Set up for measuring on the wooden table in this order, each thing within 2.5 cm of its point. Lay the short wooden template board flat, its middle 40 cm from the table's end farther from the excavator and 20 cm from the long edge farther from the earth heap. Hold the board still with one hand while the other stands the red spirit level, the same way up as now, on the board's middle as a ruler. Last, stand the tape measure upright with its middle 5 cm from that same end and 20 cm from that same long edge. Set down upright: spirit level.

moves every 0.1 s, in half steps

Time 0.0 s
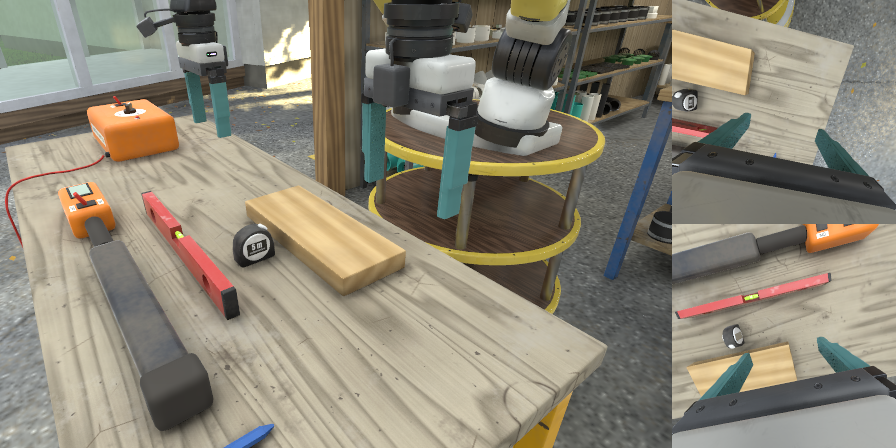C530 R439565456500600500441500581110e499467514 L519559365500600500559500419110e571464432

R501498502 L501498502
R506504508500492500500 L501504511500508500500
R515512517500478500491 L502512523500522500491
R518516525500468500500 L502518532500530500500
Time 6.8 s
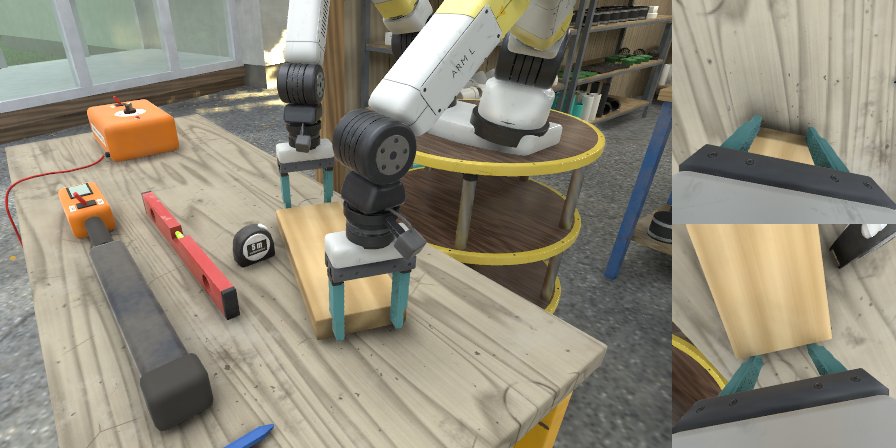C530 R483614461500600501404500473076e500472505 L509613368500600499404500473076e567491410

R497498508 L499500494502500499490
R495480518 L502484486
R495458522 L508462483500500500460
R495430513 L508446494501500502460
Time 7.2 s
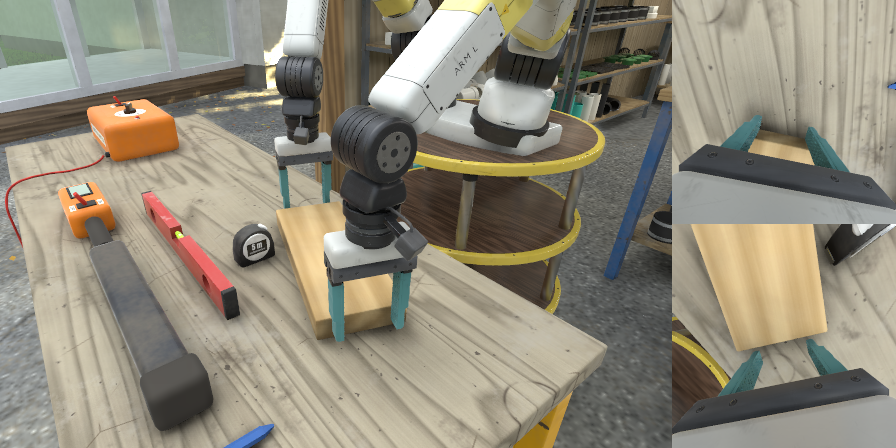C530 R482610463500600500404500473076e501468510 L509610366500600500404500473076e568491409

R488412499 L506442508500500500460
R464424479500498500500 L514456529500500500460
R438450463502494499497 L522476547500500500460
R422478453502490499500 L526492556
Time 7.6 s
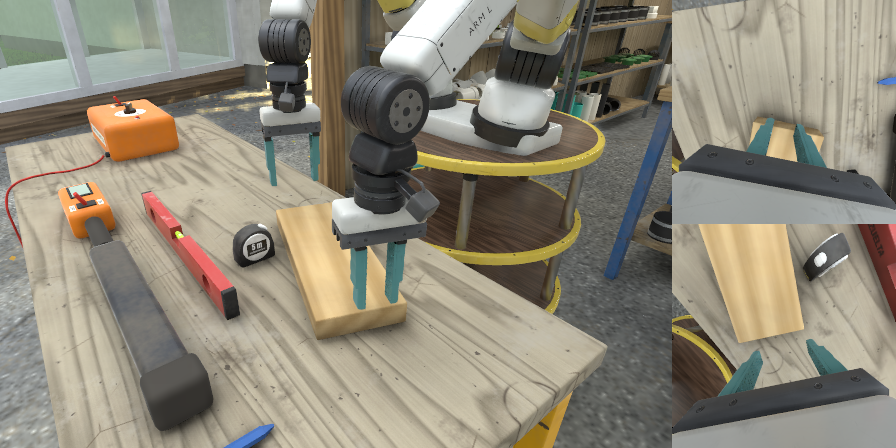C530 R474594459500600500404500471076e502464516 L512601371500600500404500473026e572483413

R415494447500486500500 L526500556
R413500446498484501500 L521510545
R413500446498486501497 L515520533
R413502446498486501500 L509522520
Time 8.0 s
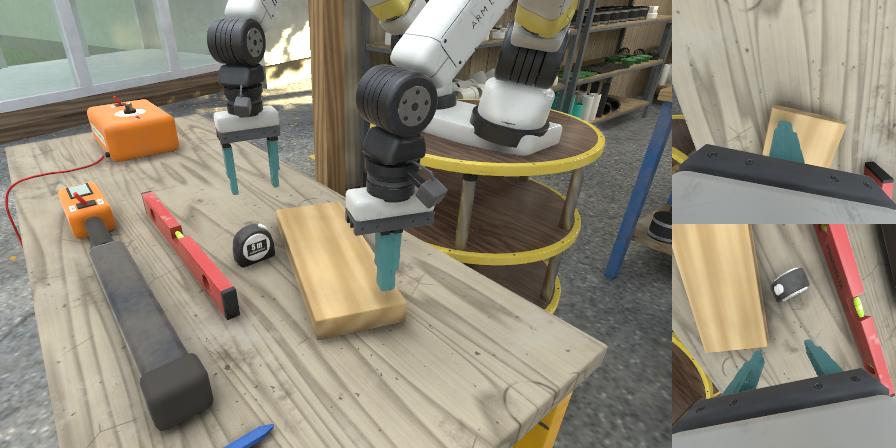C530 R455594447501600501408501461070e492476510 L516604380500600500404500473000e574478416

R415502447498484501500 L504518509
R415502445499484503500 L501514502
R415500445499486503500 L501512502
R418500448498486501500 L501508502
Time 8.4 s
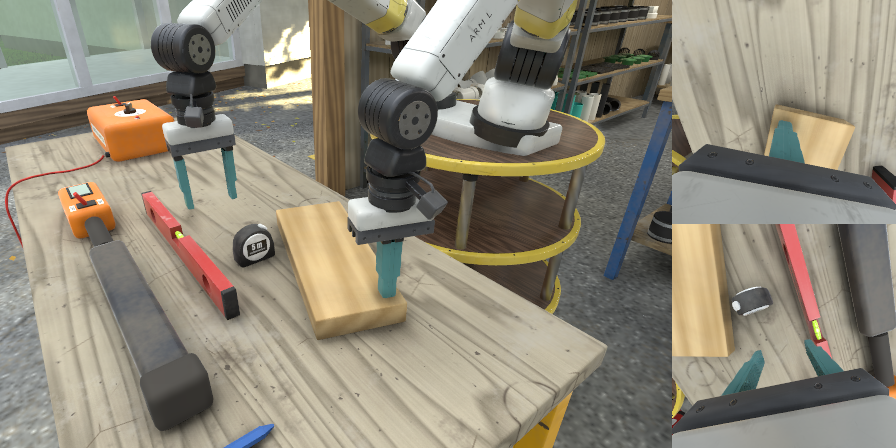C530 R437594434501600501413501450070e484493501 L517608381500600500404500473000e573479416

R425500453498486501500
R444500465499490503500
R463500478499494503500
R481498489
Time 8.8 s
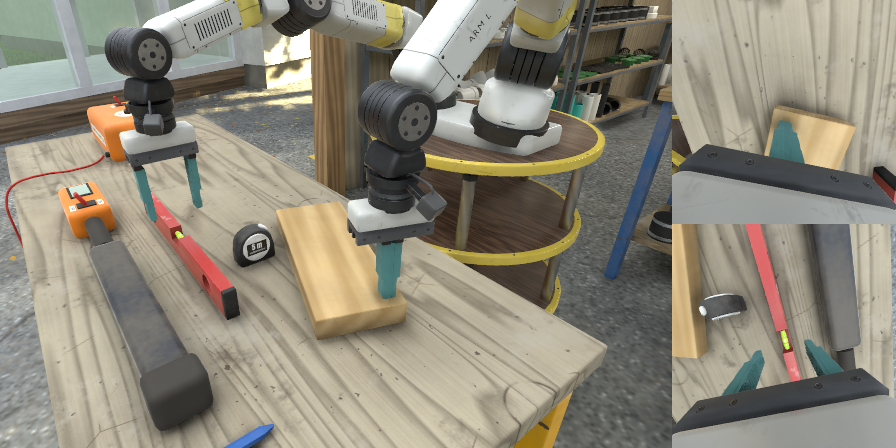C530 R424595426501600501417501444070e481514492 L517608381500600500404500473000e573479416

hold
hold
R502498504
R502500504
